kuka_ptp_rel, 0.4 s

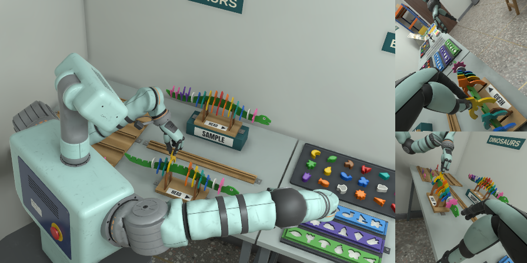R joints 95 58 -129 70 -149 -69 -69, 500 -236 172, -32 32 -89, 41 89 17, 81, tips 13 -10 103, 18 89 104, 3 90 105. L joints 31 26 -12 110 95 -115 14, 445 139 166, -1 1 -100, -43 90 2, 0, tips 13 -34 105, 14 -46 106, 5 -37 57. Torso joints 311. Base. Camera -416 -812 1354, 54 53 -65, 74 -67 7

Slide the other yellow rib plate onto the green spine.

R: PTP_REL {A1 -0.10, A2 -0.05, A3 0.02, A4 -0.09, A5 0.03, A6 -0.04, A7 -0.02}
L: PTP_REL {A1 -2.61, A2 -2.30, A3 1.69, A4 0.17, A5 -2.86, A6 1.37, A7 -3.27}
L: GRIP(0.5)
